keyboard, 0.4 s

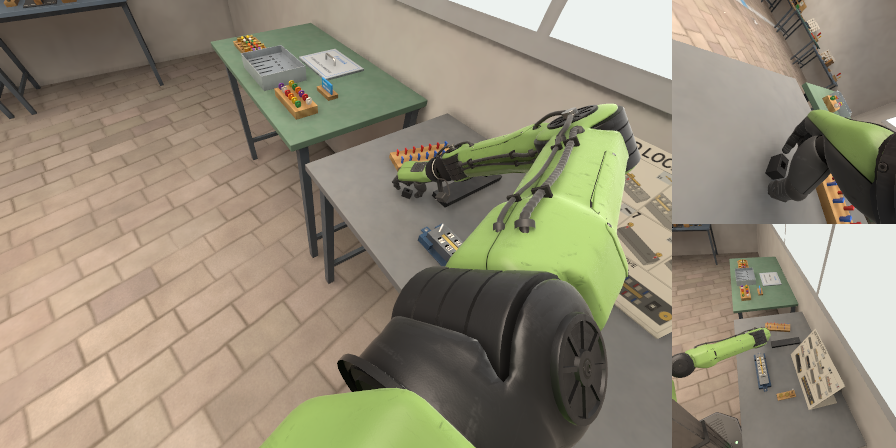R 218 613 615, 13 95 28, -85 -4 52, 29, tips 15 16 125, 15 77 125, 6 44 74, -10 41 66. Base. Head -46 52. Camera 636, 0 78 62, 100 0 0

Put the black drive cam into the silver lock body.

> x7 thumb 0 6 0 index 0 -5 0
